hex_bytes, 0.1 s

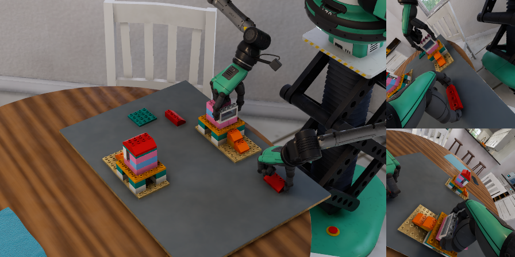R 106 1054 1416, 0 100 -1, -81 0 -58, 42, tips 14 8 124, 14 85 125, 6 45 62, -10 43 56, -22 41 51. L 232 1132 1225, 0 100 0, 56 0 -83, 62, tips 15 -8 124, 23 -84 125, 7 -85 125, -10 -40 66, -22 -39 59. Base. Camera 1162, 1 62 79, 100 -1 0

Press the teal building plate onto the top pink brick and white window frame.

8007FF7A48008008008297FF7CA7FF7FF8367FF80080080E8017FE81180080080080080080080080080089A80D77A7F380084080080083F7F48008007E680A8007E6800800800
